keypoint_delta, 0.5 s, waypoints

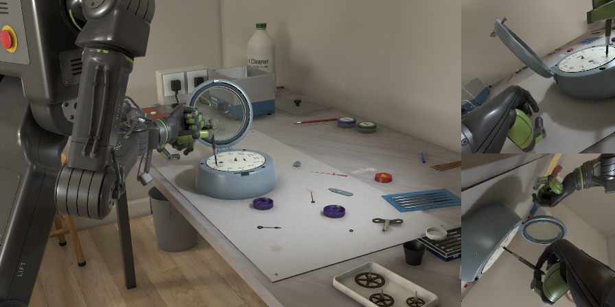R -55 396 1314, 98 7 18, -18 0 98, 0, tips 18 36 106, 19 52 108, 7 46 63, -10 43 56, -22 42 51. L -152 528 1492, 36 93 -8, -88 31 -37, 3, tips 17 -34 107, 18 -60 107, 6 -43 74, -10 -40 66, -21 -39 59. Base. Camera 554, -1 33 94, 100 4 0

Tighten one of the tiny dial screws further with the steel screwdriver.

R526494447456501617437501608t502512496i504484485r500500499l501499501 L501500500496501498503499501t500500500i500500500m500500499r500500500l500500500
